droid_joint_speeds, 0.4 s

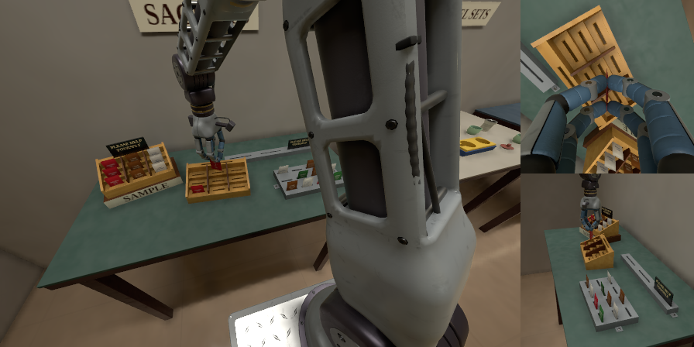R joints -21 23 101 0 56 -126, 799 191 176, 0 0 -100, -84 54 0, 0, tips 18 -6 146, 18 7 146, -18 6 147, -18 -8 146. Torso joints 370. Camera 306 168 527, 71 -20 -68, -27 -96 0

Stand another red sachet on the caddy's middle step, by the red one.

[-0.25, 0.19, -0.29, -0.01, 0.10, -0.71, 1.00, 0.000, 0.000, 0.000, 0.000, 0.000, 0.000, 0.000, 0.000, 0.000, 0.000, 0.000, 0.000, 0.000]
